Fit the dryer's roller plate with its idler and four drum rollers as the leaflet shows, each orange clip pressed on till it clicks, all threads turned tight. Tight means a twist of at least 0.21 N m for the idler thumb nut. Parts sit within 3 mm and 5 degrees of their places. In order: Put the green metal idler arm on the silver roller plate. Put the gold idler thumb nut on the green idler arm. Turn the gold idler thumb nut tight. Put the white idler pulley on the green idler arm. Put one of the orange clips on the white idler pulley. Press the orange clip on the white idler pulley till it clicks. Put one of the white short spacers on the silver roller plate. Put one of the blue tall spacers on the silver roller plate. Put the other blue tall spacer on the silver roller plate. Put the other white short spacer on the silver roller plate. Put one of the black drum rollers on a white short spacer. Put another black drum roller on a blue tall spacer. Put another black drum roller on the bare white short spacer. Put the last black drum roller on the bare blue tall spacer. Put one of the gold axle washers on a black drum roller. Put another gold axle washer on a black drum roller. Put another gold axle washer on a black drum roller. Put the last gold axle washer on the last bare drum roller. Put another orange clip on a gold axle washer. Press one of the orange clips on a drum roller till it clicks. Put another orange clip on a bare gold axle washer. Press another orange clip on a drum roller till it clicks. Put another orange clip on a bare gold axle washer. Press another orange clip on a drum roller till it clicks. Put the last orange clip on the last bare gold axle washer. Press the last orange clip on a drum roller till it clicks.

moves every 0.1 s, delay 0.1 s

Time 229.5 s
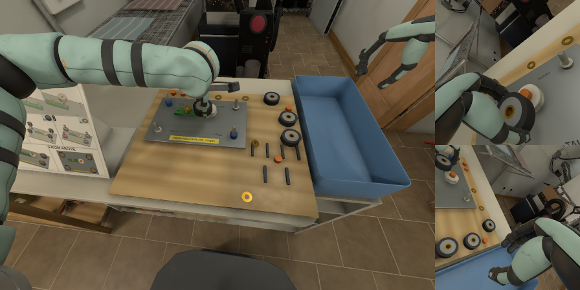C555 R575552322500600500462500592034t512516605i518562605m503562605e625543251 L486587344501600501521501402051t512493605i517430605m503429606e418532304 E507542

L448496491
L448498491
L450501490
L453504491
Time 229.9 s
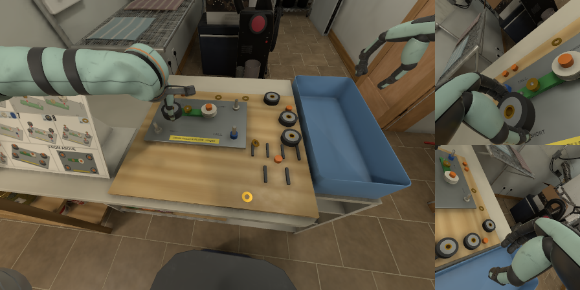C555 R575552322500600500462500592034t512516605i518562605m503562605e625543251 L461587339500600501521500402051t512493605i517430605m503429606e398531293 E507542

L465506493
L479507495
L490504498
hold
